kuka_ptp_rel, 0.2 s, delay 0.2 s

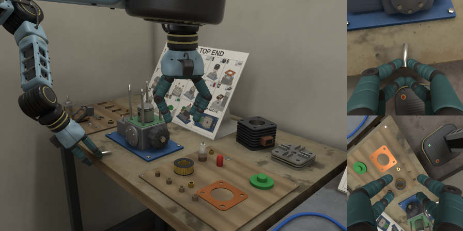R joints 82 57 -89 109 -95 86 87, 451 -226 194, 0 1 -100, -83 56 1, 42, tips 19 -29 131, 19 29 131, -19 28 131, -19 -29 131. L joints 75 22 -133 113 -164 67 28, 379 70 0, 53 -8 -84, -15 -99 0, 5, tips 19 10 132, 19 -12 132, -19 -6 130, -19 7 130. Torso joints 840. Base. Camera 42 -682 412, 61 71 -34, 76 -65 0

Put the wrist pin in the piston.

R: GRIP(41.9)
L: PTP_REL {A1 -1.02, A2 -0.53, A3 0.49, A4 -0.04, A5 0.14, A6 1.96, A7 1.28}
L: GRIP(0.0)
